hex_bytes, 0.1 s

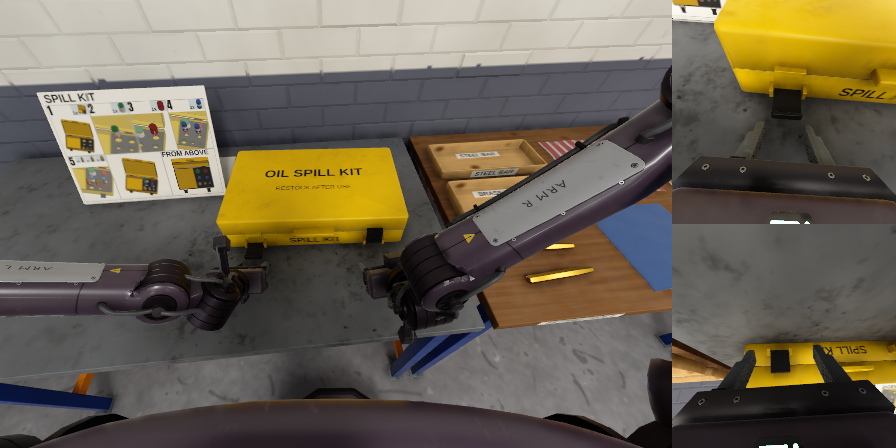R 101 513 287, -13 71 69, -98 0 -18, 80. L -202 558 307, -2 71 71, 100 0 3, 53. Base. Head 0 52. Camera 580, 0 78 62, 100 0 0

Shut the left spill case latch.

8008008008008008004628098007F680080080085D800800800800800
